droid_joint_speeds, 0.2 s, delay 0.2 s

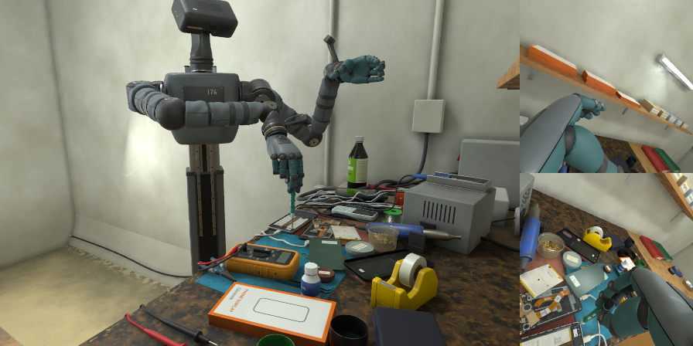R joints 80 -17 -92 85 36 -94 96, 393 198 123, 13 3 -99, 99 8 13, 0, tips 14 39 124, 25 55 126, 5 53 125, -10 43 56, -22 42 51. L joints -27 48 87 132 88 -64 70, 321 388 411, 79 -56 -24, -61 -76 -23, 96, tips 15 12 123, 21 -106 124, 4 -106 125, -13 -107 122, -28 -104 102. Torso joints 688. Camera 1174 -46 342, -96 20 -22, 20 98 -1

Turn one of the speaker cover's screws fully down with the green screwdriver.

[0.04, 0.01, 0.06, 0.03, 0.03, -0.05, -0.02, 1.00, -0.001, 0.005, 0.000, 0.000, 0.000, 0.000, 0.000, 0.000, 0.000, 0.000, 0.000, 0.000, 0.000, 0.000, 0.000, 0.00, 0.00, 0.00, 0.00, 0.00, 0.00, 0.00, 0.00, 0.000, 0.000, 0.000, 0.000, 0.000, 0.000, 0.000, 0.000, 0.000, 0.000, 0.000, 0.000, 0.000, 0.000, 0.000, 0.000]
